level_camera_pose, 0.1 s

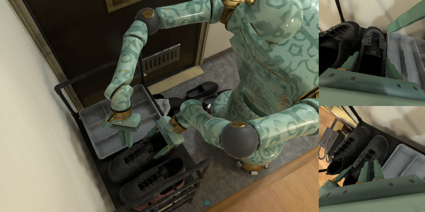R -136 941 344, 4 86 -50, -95 19 25, 14. L -48 996 348, -70 60 -39, -49 0 87, 72. Camera 1680, -2 89 46, 100 2 0
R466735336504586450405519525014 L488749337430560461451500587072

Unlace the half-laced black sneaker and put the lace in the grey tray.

R466736336505586450405519525014 L488753337432562461451501587062
